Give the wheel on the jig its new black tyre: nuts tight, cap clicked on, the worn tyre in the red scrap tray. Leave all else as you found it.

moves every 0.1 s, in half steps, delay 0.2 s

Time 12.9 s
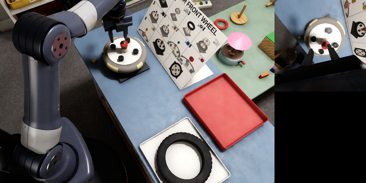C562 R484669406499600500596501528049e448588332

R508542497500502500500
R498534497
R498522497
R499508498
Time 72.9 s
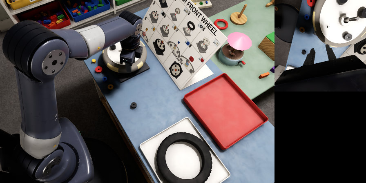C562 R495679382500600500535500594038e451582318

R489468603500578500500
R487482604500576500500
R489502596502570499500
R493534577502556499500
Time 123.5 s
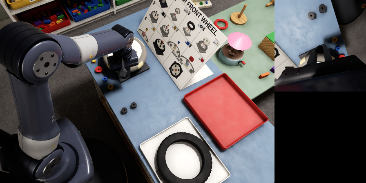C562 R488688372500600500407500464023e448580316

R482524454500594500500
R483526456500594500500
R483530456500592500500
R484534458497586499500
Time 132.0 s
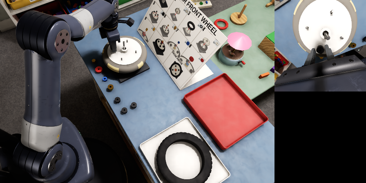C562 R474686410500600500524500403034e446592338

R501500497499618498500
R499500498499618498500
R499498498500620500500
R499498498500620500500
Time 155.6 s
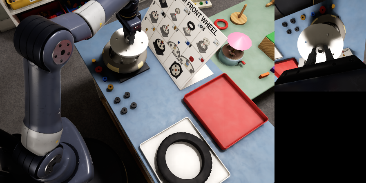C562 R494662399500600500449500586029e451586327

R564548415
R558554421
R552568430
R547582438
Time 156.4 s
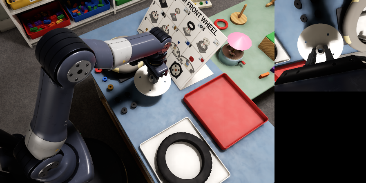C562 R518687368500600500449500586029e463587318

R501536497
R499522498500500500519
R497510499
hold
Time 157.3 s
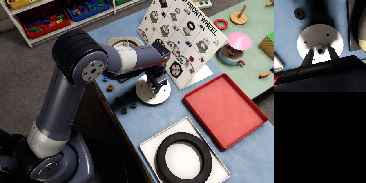C562 R520703366500600500449500586048e469592322

R491452504502492499500
R478442510500482500500
R456446524500458500500
R435454536500434500500
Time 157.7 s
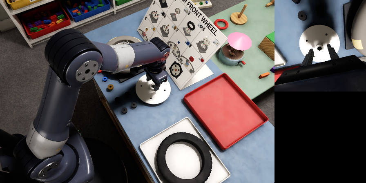C562 R519697366500600500447500585048e467590320

R419466544501420502500
R414474547501416502500
R412480548500414500500
R410484550500412500500
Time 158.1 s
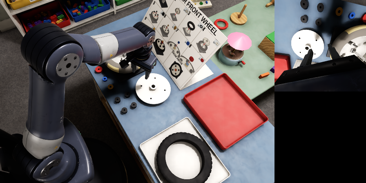C562 R504687375500600500412500547053e457585320

R409488551501412502500
R410490550501416502500
R417494545501426502500
R428500540501440502500
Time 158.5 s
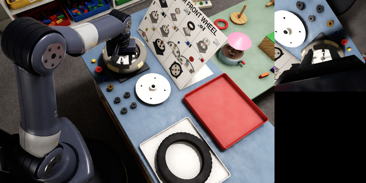C562 R484684386500600500401500483053e448583322

R448512527501462502500
R466522518500482500500
R486532507
R496540501
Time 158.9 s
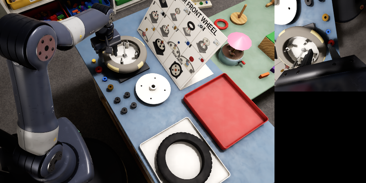C562 R470685394500600500415500447053e443583326

R501534497
R501520497501502502460
R501510497501500502460
R501504497502500499460
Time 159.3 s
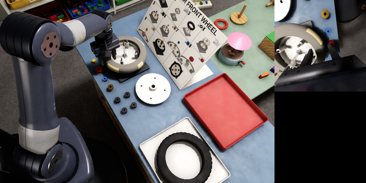C562 R469693395500600500415500447053e443586330

R501498497502500499460
R499498498500500500467
hold
hold
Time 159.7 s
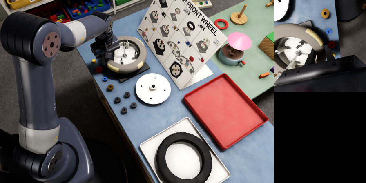C562 R469694395500600500415500447032e444586330

R501498497
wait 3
R501484497
R501468497
R502448499
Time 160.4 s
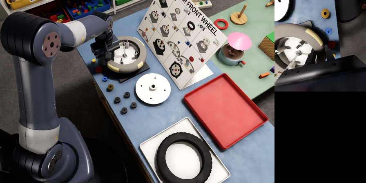C562 R469694395500600500415500447032e444586330

R500436500
R499426498
R502426496
R506428491
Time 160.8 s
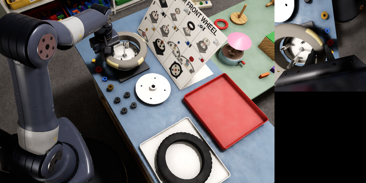C562 R469686395499600500415499447032e442583326

R512430482
R526430459
R541432439502504499500
R555452420502510499500
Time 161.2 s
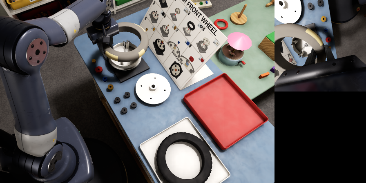C562 R470671394500600500415500447032e440580320

R564476412499516498500
R569494409499520498500
R572502409499522498500
R576508416499522498500
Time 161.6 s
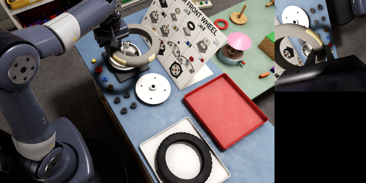C562 R481659378500600500412500453032e440576308

R582514422501520497500
R586518424502522499500
R587518425499522498500
R591520428499522498500
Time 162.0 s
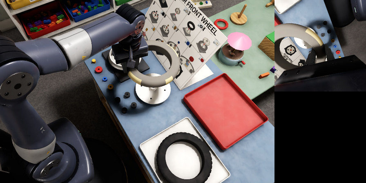C562 R496660361499600500406499466032e442575301

R591520430501522497500
R596524442501522497500
R604526455499522498500
R609530469499522498500
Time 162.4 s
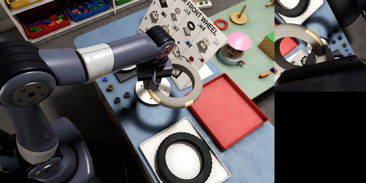C562 R517665344499600501401499484032e451577300

R610532478501522497500
R609532488501520497500
R610532499499520498500
R608532515499516498500
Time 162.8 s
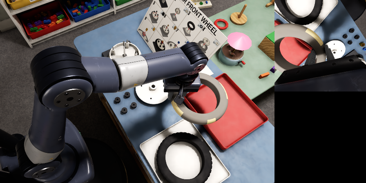C562 R540671336499600500400499500032e468584303

R604534527501512497500
R595542531
R579550529
R549554520501502497500
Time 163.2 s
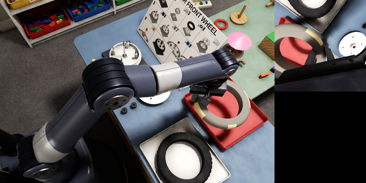C562 R560678337499600500401499511032e487600308

R524552511
R506534506
R501520502
hold
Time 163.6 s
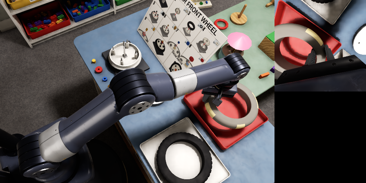C562 R575689342499600500401499514032e498614312

hold
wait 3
R497496499
hold
hold
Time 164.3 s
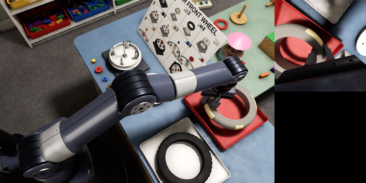C562 R575693343499600500401499514032e498615312

R498498501
hold
hold
R498506497499500498500
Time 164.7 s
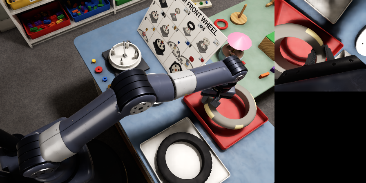C562 R575693343499600500401499514032e498615313

R496516498
R494528499
R496532501501500497500
R497528499
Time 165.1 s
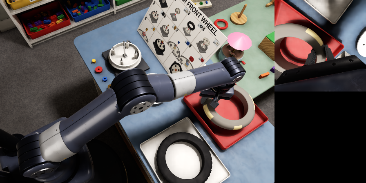C562 R575696343500600500401500514032e498615313

R499520498
R499516498
R499512498500500500514
R499506498
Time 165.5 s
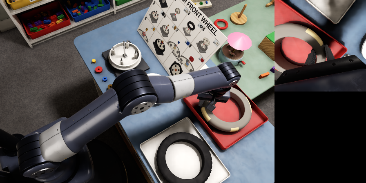C562 R574701343500600500401500514032e499617313

hold
hold
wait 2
R499484498
R499468498500500500510
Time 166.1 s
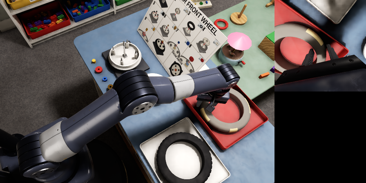C562 R574703343500600500401500514046e499617313

R497448492500502500500
R494440480500506500500
R487446448500516500500
R482464418500526500500
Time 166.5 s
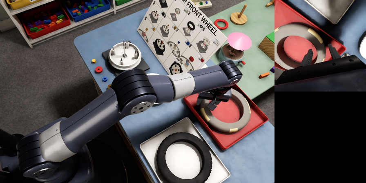C562 R574697342500600500401500515056e498615313

R479478396500534500500
R476490391500540500500
R477498388500542500500
R477500388500540500500
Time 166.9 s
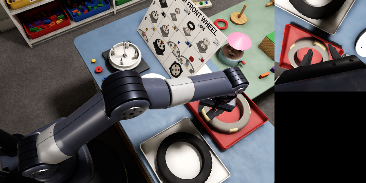C562 R571689327500600500405500532056e493605304

R476502387498540501500
R475504390498542501500
R476506391500542500500
R476506391500540500500
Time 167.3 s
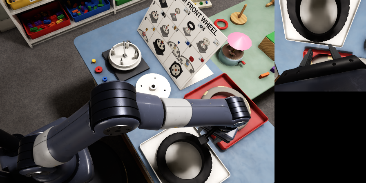C562 R567689306500600501417500556056e489597292

R477508393498534501500
R482512407498528501500
R485518431500518500500
R490522459
